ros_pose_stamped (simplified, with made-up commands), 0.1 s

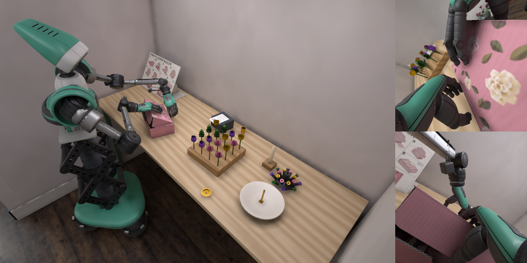R 425 21 119, 44 5 -90, 90 1 44, 96, tips 14 -15 122, 21 90 126, 4 106 129, -12 91 123, -28 93 108. L 548 52 71, 13 1 -99, 7 100 2, 50, tips 15 -14 124, 21 -79 125, 4 -79 125, -12 -80 122, -28 -82 109. Base. Camera 212 -1274 1026, 29 71 -64, 92 -38 -1
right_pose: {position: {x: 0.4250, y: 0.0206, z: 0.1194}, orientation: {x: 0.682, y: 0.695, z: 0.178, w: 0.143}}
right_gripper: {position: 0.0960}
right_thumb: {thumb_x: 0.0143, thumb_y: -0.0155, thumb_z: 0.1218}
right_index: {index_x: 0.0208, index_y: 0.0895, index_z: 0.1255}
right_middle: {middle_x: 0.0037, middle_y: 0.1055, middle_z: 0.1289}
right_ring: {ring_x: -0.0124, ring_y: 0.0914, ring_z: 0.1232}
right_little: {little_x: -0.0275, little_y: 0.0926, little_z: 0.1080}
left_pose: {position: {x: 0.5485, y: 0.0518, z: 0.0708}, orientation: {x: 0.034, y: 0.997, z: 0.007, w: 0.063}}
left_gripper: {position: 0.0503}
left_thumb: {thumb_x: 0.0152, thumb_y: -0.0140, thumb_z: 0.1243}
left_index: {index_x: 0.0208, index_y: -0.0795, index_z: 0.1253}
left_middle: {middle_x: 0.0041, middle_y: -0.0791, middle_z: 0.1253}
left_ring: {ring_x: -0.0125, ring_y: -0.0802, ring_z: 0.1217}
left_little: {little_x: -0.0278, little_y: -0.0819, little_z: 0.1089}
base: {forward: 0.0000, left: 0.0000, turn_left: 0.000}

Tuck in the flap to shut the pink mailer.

right_pose: {position: {x: 0.4379, y: 0.0209, z: 0.1199}, orientation: {x: 0.686, y: 0.696, z: 0.166, w: 0.134}}
right_gripper: {position: 0.0797}
right_thumb: {thumb_x: 0.0151, thumb_y: -0.0099, thumb_z: 0.1238}
right_index: {index_x: 0.0209, index_y: 0.0883, index_z: 0.1249}
right_middle: {middle_x: 0.0037, middle_y: 0.0995, middle_z: 0.1279}
right_ring: {ring_x: -0.0124, ring_y: 0.0920, ring_z: 0.1237}
right_little: {little_x: -0.0277, little_y: 0.0936, little_z: 0.1082}
left_pose: {position: {x: 0.5485, y: 0.0509, z: 0.0705}, orientation: {x: 0.037, y: 0.997, z: 0.007, w: 0.063}}
left_thumb: {thumb_x: 0.0152, thumb_y: -0.0145, thumb_z: 0.1243}
left_middle: {middle_x: 0.0041, middle_y: -0.0792, middle_z: 0.1253}
left_ring: {ring_x: -0.0125, ring_y: -0.0808, ring_z: 0.1216}
base: {forward: 0.0000, left: 0.0002, turn_left: 0.000}
